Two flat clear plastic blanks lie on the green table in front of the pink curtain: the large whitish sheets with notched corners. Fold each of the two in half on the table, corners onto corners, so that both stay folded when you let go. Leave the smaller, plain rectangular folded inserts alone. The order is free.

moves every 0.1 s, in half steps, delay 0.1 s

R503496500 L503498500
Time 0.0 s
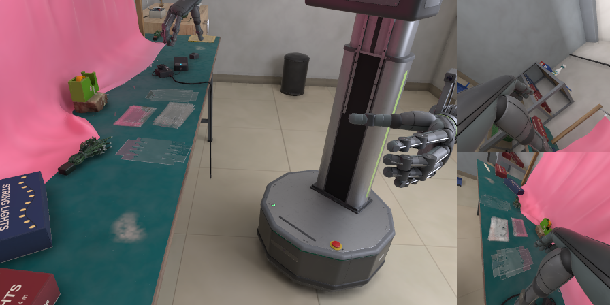C531 R464571567500600500426500433114t518487647i525624648m505625649r485625645l467623622e497476660 L559559368400497496496511599114t518513647i525376648m505376649r485375645l467377622e677585446

Rt508504502i500504499m500501500
Rt544531501i502518492m500511498r500505499l500501500
Rt568567484i504534480m500527495r498514495l497505497
Rt560597460i506540471m500541486r496535482l492512492
Rt513603444i505528476m501543476r495535480l488519484
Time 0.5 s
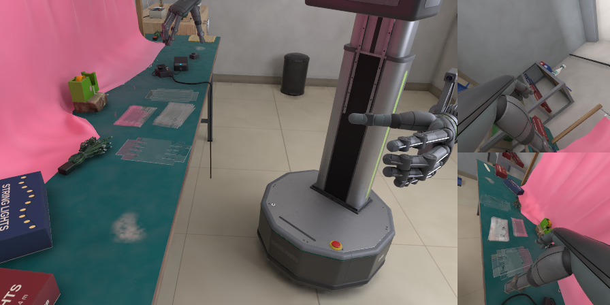C531 R464570567500600500426500433097t576532642i528648636m505645646r484635642l465625621e497476660 L559559368400497496496511599114t518513647i525376648m505376649r485375645l467377622e677585446

Rt479574456m501523484r496529479l489520481
Ri501506493m500512489r498515486l494511488
Rt485511495i501504495m500506493l497505494
Rt494503499i500504495
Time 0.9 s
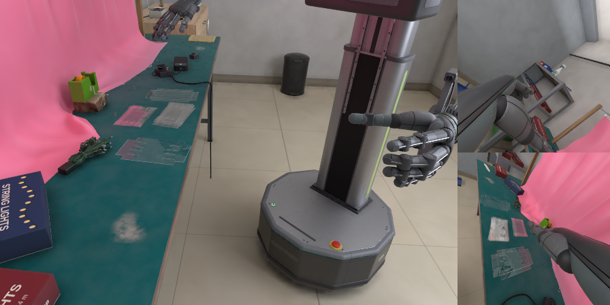C531 R464570567500600500426500433032t570622590i531666622m505678626r479671618l453646602e497476660 L559559368400497496496511599114t518513647i525376648m505376649r485375645l467377622e677585446

R504506501500502503500m500503497
R507518499500506503500l500500499
R510530496500508506500t500501499l500501499
R511538494500510506500i501504495l500500499
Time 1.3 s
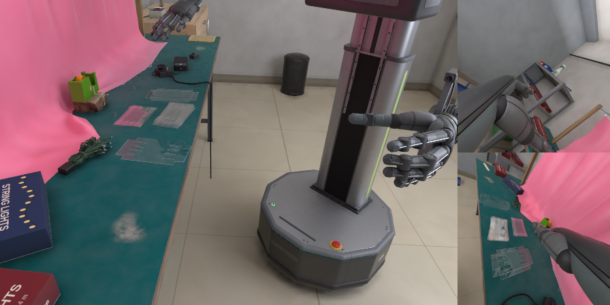C531 R465572567499600500425500434033t566623589i531666621m505682621r479673616l452646602e500487663 L559559368400497496496511599114t518513647i525376648m505376649r485375645l467377622e677585446

R513542493500510506500
R511542492500510506500
R511544492500510506500t501500500
R513550490500512506500
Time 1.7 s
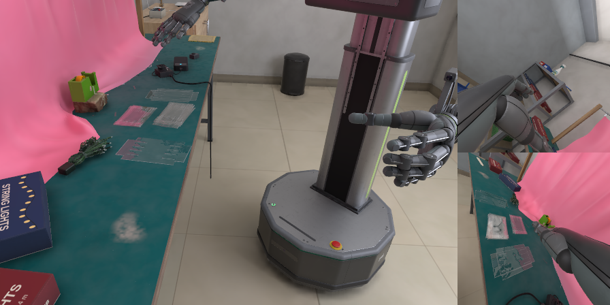C531 R466579566497600500422497438033t567624588i531667621m505682621r479673616l452646601e509512665 L559559368400497496496511599114t518513647i525376648m505376649r485375645l467377622e677585446

R514558489500514508500t501499500
R516566487500516508500t499500500
R516570487501518510500t498501500
R518576487500520511500t498501500
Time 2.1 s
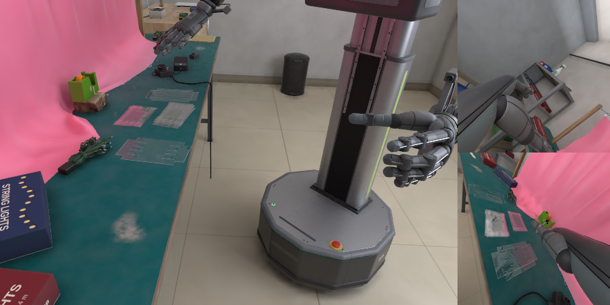C531 R467588565493600500417494444034t568623588i531667621m505682621r479673616l452646601e522538661 L559559368400497496496511599114t518513647i525376648m505376649r485375645l467377622e677585446

R518580484500520511500t498501500
R521584484500520511500t501500500
R521588484500522511500t499500500
R523592483500522511500t499500500
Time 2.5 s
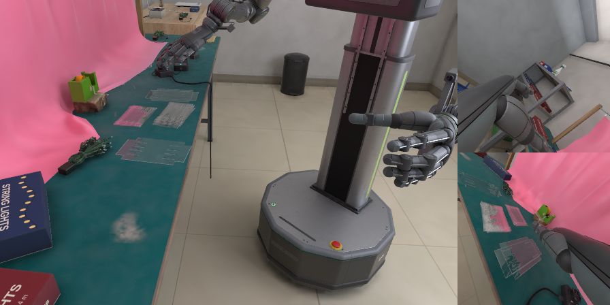C531 R469601562487599501412489453033t567623588i531667621m505682621r479673616l452646601e541562649 L559559368400497496496511599114t518513647i525376648m505376649r485375645l467377622e677585446

R524598482501524513500t497501500
R526602477501524513500t498501500
R527602476501522513500t498501500
R523590480501518510500t501500500
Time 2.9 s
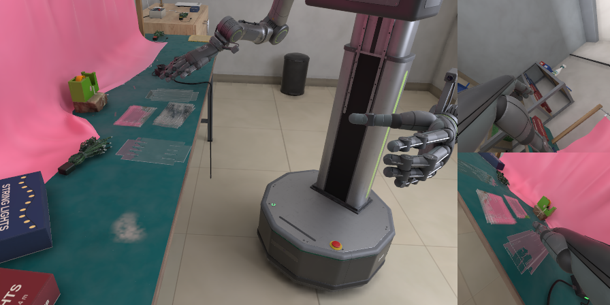C531 R472616560481598503408484465032t565624588i531667621m505682621r479673616l452646601e563578631 L559559368400497496496511599114t518513647i525376648m505376649r485375645l467377622e677585446

R518574487
R511558494500506506500
R507544499t501499500
R503528500
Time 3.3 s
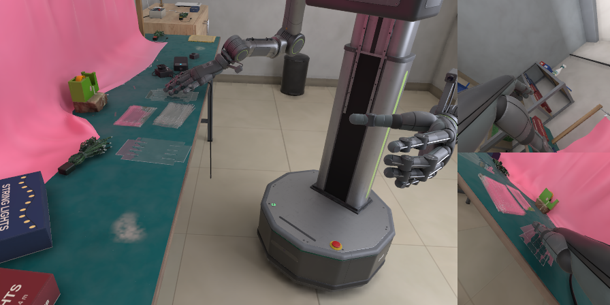C531 R475627557478597505407480471033t566624588i531667620m505682621r479673616l452646601e574582622 L559559368400497496496510599114t518513647i525376648m505376649r485375645l467377622e677585446

Rt500500501i501504495
Ri502503495
R500508503
Ri503503495
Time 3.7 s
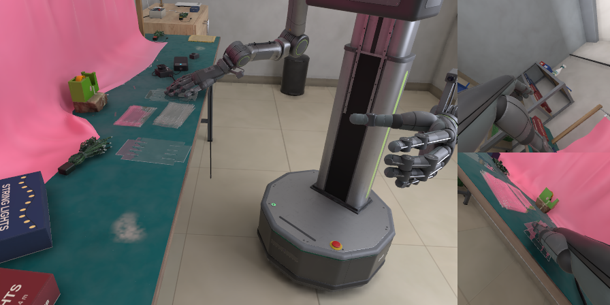C531 R475630557475597504407477471036t566623589i531672615m505683620r479673616l452646601e575582621 L560559368400497496496510599114t518513647i525376648m505376649r485375645l467377622e677585446

Ri503503495
R504504504i503503494
R516502507i503503494m500498503
R531500511i502504493
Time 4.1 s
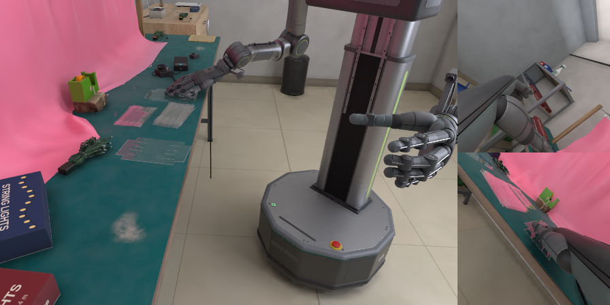C531 R475630557475597504407478471038t566623589i533673613m505685618r479673616l452646601e576582621 L559559368400497496496510599114t518513647i525376648m505376649r485375645l467377622e677585446

R549498518i501504492m500496505
R566498524i501504491
R575498527i499501498m500494506
R579500528i499497504
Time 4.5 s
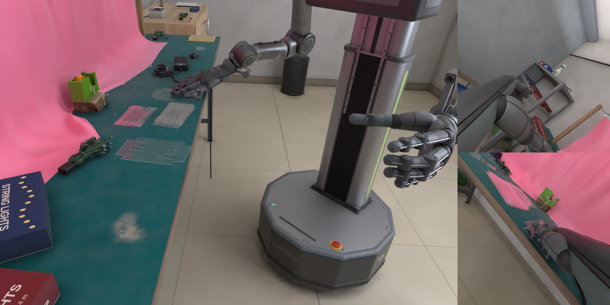C531 R484630560476597505407478471039t566623589i534677607m505684619r479673616l452646601e586580622 L559559368400497496496510599114t518513647i525376648m505376649r485375645l467377622e677585446

R573500526i498496507m500494506
R565500523i499495507
R545488517
R525472511i500498502m501495506
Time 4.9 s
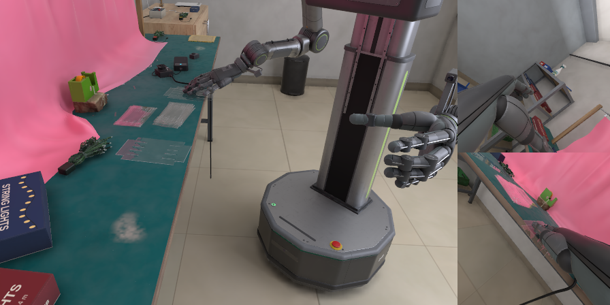C531 R494629563476597505407478471035t566623589i532671615m505682621r479673616l452646601e598577621 L560559368400497496496510599114t518513647i525376648m505376649r485375645l467377622e677585446

R511452506499500499500
R506438500494500503500m501499501
R508440497489502514500m500503497
R511448494482504524500m500504496
